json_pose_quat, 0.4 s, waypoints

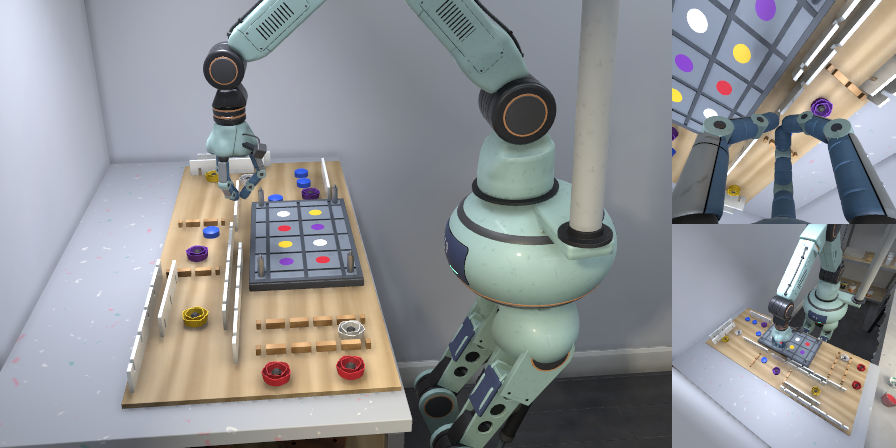R 513 -30 138, -1 0 -100, 99 11 -1, 3, tips 0 -14 142, 6 3 141, -6 3 141. Base. Camera 448 1194 685, -9 -89 -45, -99 11 0
{"arm": {"position": [0.513, -0.030, 0.138], "rotation": [0.002, -0.668, -0.744, 0.004], "gripper": 0.003, "thumb": [0.000, -0.014, 0.142], "index": [0.006, 0.003, 0.141], "middle": [-0.006, 0.003, 0.141]}, "base": [0.000, 0.000, 0.000]}

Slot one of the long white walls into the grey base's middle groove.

{"arm": {"position": [0.531, -0.017, 0.077], "rotation": [-0.002, -0.709, -0.705, 0.001], "gripper": 0.024, "thumb": [0.000, -0.020, 0.147], "index": [0.018, 0.010, 0.147], "middle": [-0.018, 0.010, 0.147]}}
